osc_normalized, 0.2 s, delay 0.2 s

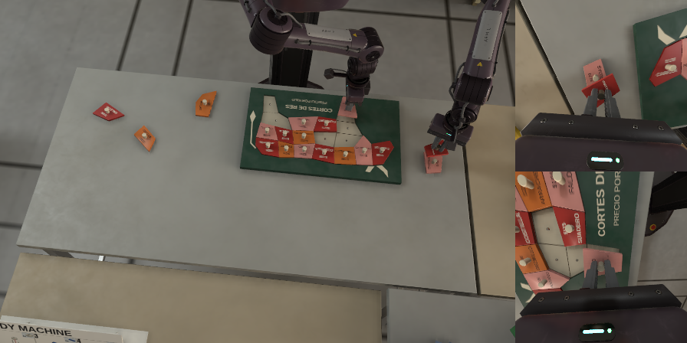R 341 134 64, 0 0 -100, -99 11 0, 12. L 521 381 84, 0 0 -100, -48 -88 0, 12. Base. Camera 1201 -224 1345, -44 3 -90, 6 100 1

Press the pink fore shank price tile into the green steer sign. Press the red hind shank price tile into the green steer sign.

[-0.001, -0.002, -0.045, 0.000, 0.000, 0.000, 0.99, 0.000, 0.000, 0.000, 0.000, 0.000, 0.000, 0.99, 0.000, 0.000, 0.000]
